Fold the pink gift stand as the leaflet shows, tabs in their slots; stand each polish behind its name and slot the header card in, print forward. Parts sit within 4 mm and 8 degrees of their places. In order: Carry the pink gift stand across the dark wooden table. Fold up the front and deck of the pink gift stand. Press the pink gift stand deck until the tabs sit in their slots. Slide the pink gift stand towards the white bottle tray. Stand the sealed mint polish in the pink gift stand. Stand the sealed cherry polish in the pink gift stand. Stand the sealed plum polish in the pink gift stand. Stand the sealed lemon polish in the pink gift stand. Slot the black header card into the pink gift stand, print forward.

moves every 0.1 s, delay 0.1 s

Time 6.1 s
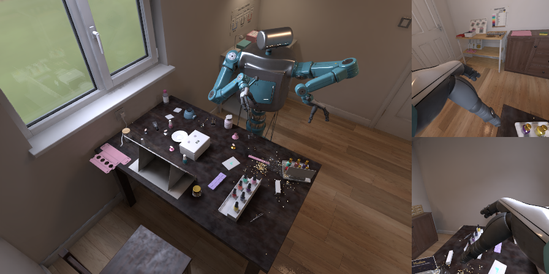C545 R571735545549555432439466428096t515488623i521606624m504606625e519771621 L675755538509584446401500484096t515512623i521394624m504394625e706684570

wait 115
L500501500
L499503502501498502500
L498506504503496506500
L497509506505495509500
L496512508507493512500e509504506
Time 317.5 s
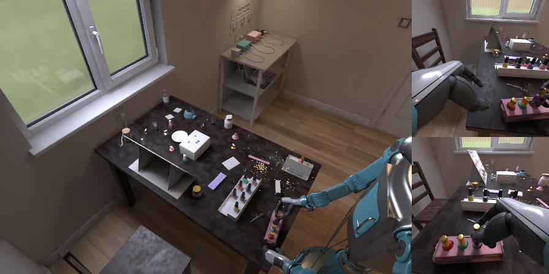C545 R596801403452576457433500574005t516532624i516559625m507545563e701776437 L576793358514574566598500479022t515479624i515427626m507457574e630738262

hold
hold
R500500500
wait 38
R499504501
R498507502
R499509501
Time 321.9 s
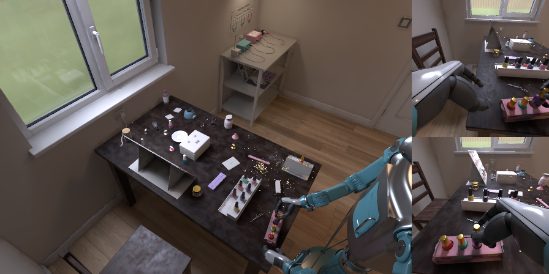C545 R596802403452576457433501574005t516532624i516559625m507545563e701776437 L576793358514574566598500479022t515479624i515427626m507457574e630738262

R499509500
R500511500
R500513500
R501515500
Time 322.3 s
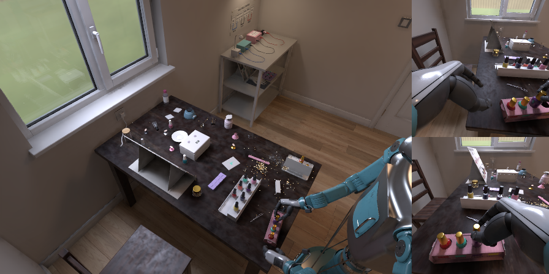C545 R595806404452577457433501574005t516532624i516559625m507545563e701776436 L576793358514574566598500479022t515479624i515427626m507457574e630738262

R501515500
R500510500
R500503500
hold
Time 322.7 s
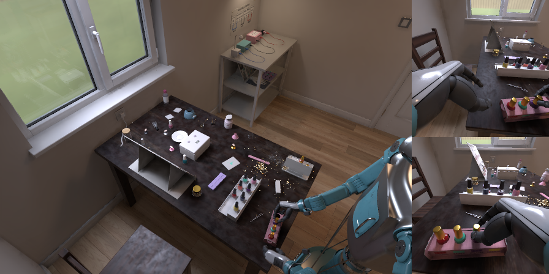C545 R595812404452577457433501574005t516532624i516559625m507545563e702776435 L576793358514574566598500479022t515479624i515427626m507457574e630738262

hold
hold
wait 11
Rt500507498i501493498
Rt500501500i500499500
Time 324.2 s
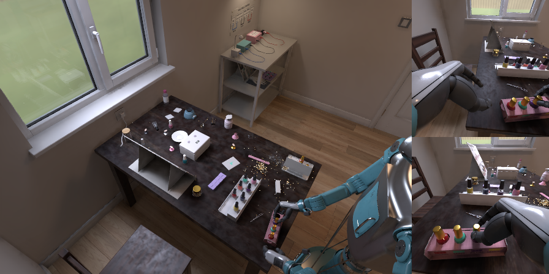C545 R595811404452576457433501574005t516532624i516559625m507545563e702776435 L576793358514574566598500479022t515479624i515427626m507457574e630738262

Rt500499500i500501500
Rt500498500i500501500
Rt500498500i500502500
Rt501498500i500502500
Rt500493500i499508500m500499503
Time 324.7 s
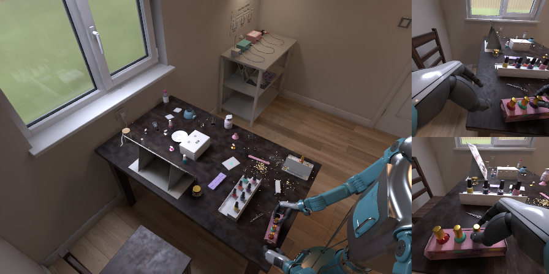C545 R595811404452576457433501574009t515530624i516561626m507545563e702776435 L576793358514574566598500479022t515479624i515427626m507457574e630738262

Rt500492500i500509500
Rm500499508
Rt500497500i500504500m500499504
Rm500500506
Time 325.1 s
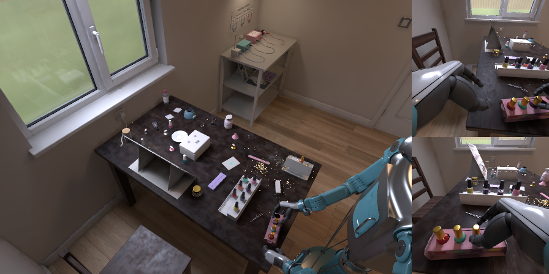C545 R595811404452576457433501574019t515523624i515570626m507544566e702776435 L576793358514574566598500479022t515479624i515427626m507457574e630738262

Rm500500505
hold
hold
R501496501
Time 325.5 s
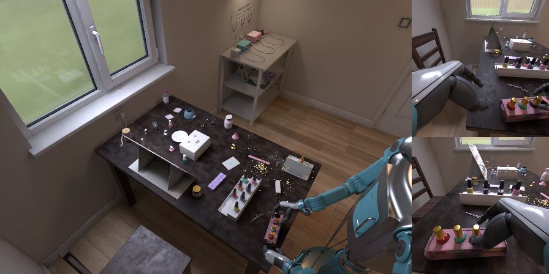C545 R595811404452576457433501574021t515522624i515572626m507544573e702776435 L576793358514574566598500479022t515479624i515427626m507457574e630738262

R504484504e502500508
R507472507500501500500e503500511
R508462511500502500500e503499511
R511462519500503500500e506499513
